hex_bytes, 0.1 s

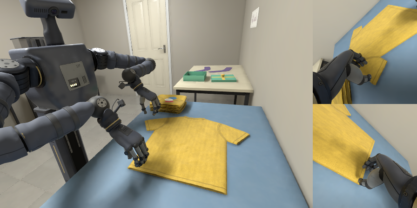R -106 388 450, 0 100 -1, 93 0 -38, 36, tips 15 21 124, 21 72 125, 4 72 125, -12 73 122, -28 75 109. L -65 359 757, 0 100 0, -93 0 38, 36, tips 15 -22 125, 21 -72 125, 4 -72 125, -12 -73 122, -28 -75 109. Base. Camera 432, -3 38 92, 100 8 0

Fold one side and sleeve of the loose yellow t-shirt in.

80580481D800800800A0B8008008008008008008008008008008008008008008007F980A86E800800800A13800800800800800800800800800800800800800800800800800800
